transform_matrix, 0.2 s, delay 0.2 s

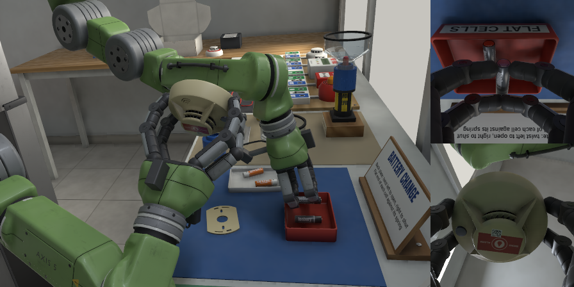R 537 -100 283, 4 82 57, -100 6 -2, 84, tips 20 -52 146, 18 48 147, -18 48 147, -18 -53 146. L 658 67 49, 30 6 -95, -19 98 0, 8, tips 18 13 131, 18 -12 131, -18 -6 130, -18 5 129. Base. Camera 747 -548 465, -36 83 -43, 93 36 -9
right matrix: 0.050 -0.998 0.039 0.537 0.567 0.061 0.822 -0.100 -0.822 -0.019 0.568 0.283; gripper: 0.084; thumb: 0.020 -0.052 0.146; index: 0.018 0.048 0.147; middle: -0.018 0.048 0.147; ring: -0.018 -0.053 0.146
left matrix: -0.936 -0.187 0.298 0.658 -0.177 0.982 0.058 0.067 -0.304 0.001 -0.953 0.049; gripper: 0.008; thumb: 0.018 0.013 0.131; index: 0.018 -0.012 0.131; middle: -0.018 -0.006 0.130; ring: -0.018 0.005 0.129
base: 0.000 0.000 0.000

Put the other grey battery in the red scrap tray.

right matrix: 0.051 -0.998 0.039 0.537 0.567 0.061 0.822 -0.100 -0.822 -0.020 0.569 0.283; gripper: 0.069; thumb: 0.019 -0.015 0.141; index: 0.018 -0.001 0.133; middle: -0.018 -0.002 0.133; ring: -0.018 0.005 0.132
left matrix: -0.934 -0.185 0.305 0.659 -0.176 0.983 0.057 0.067 -0.311 -0.001 -0.951 0.027; gripper: 0.000; thumb: 0.018 0.011 0.130; index: 0.018 -0.009 0.130; middle: -0.018 -0.003 0.129; ring: -0.018 0.002 0.128
